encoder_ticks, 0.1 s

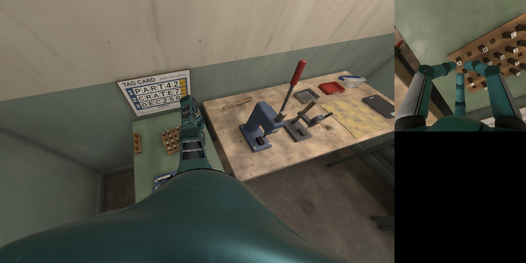R joints -13 48 38 -27 -113 -60, 543 81 85, -12 9 -99, 41 91 4, 20, tips 0 -18 152, 16 9 153, -16 9 153. Torso joints 792. Base. Camera 99 9 823, 53 7 -84, 12 -99 0
1895,2589,2480,1737,757,1362,20,0,-18,152,16,9,153,-16,9,153,792,0,0,2048

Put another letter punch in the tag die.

1903,2570,2502,1768,752,1423,20,0,-18,152,16,9,153,-16,9,153,792,0,0,2048
